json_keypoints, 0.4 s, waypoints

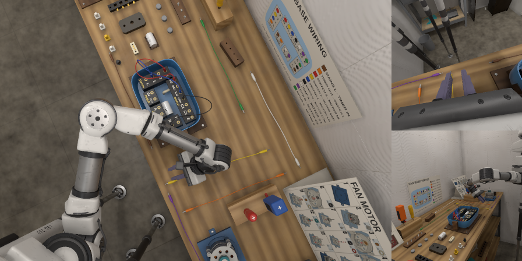R 528 -83 947, -59 40 -70, 56 83 0, 23. Base. Camera 621 -109 1943, 8 5 -100, 58 -82 0
{"arm": {"points": [598.9, -131.2, 1030.5, 515.7, -100.3, 947.0, 539.7, -65.2, 946.9]}, "base": [0.0, 0.0, 0.000]}

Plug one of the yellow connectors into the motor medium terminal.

{"arm": {"points": [572.1, -159.7, 969.0, 486.4, -124.3, 890.0, 511.4, -89.9, 889.7]}, "base": [0.1, 0.2, 0.000]}
